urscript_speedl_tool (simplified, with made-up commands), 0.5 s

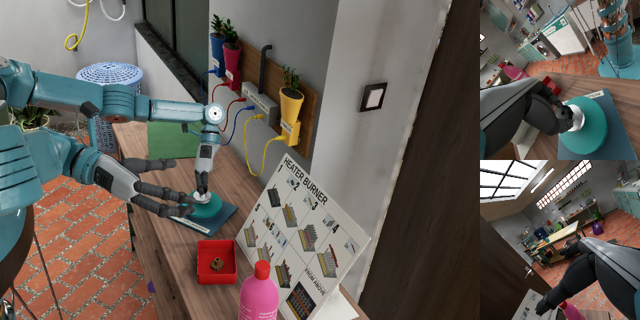R -84 428 586, 90 25 36, 36 3 -93, 96, tips 15 -12 123, 21 106 124, 4 106 125. L -76 773 1036, 0 100 -1, 6 1 100, 15, tips 16 -25 124, 15 -66 125, 7 -45 63. Base. Camera 877, 3 54 84, 100 -5 0

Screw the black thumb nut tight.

right: speedl(in_tool([0.000, 0.000, 0.000, 0.00, 0.00, 0.00]), a=5)
right: rq_move(0)
right: set_thumb([0.000, 0.000, 0.000])
right: set_index([0.000, 0.000, 0.000])
right: set_middle([0.000, 0.000, 0.000])
left: speedl(in_tool([0.000, 0.001, 0.001, -0.01, 0.00, -0.92]), a=5)
left: rq_move(202)
left: set_thumb([-0.001, 0.038, 0.008])
left: set_index([-0.005, -0.036, 0.009])
left: set_middle([0.000, 0.000, 0.000])
set_base([0.000, 0.000, 0.000])
